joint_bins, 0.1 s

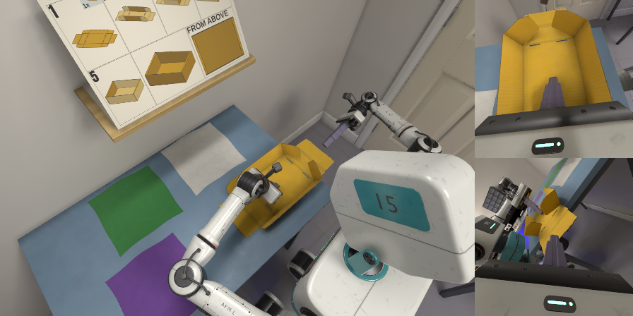R joints 10 78 -12 65 -32 103 -40, 371 -431 28, 8 94 -34, 44 -34 -83, 0. L joints 86 16 -83 99 -85 62 -14, 399 -137 19, -5 -58 -81, -100 9 -1, 0. Torso joints 192. Base. Camera 183 332 969, 36 -41 -84, -73 -69 2

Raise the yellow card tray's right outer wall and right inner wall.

135 124 123 122 123 131 138 0 128 128 128 128 128 128 128 0 128 128 128 128
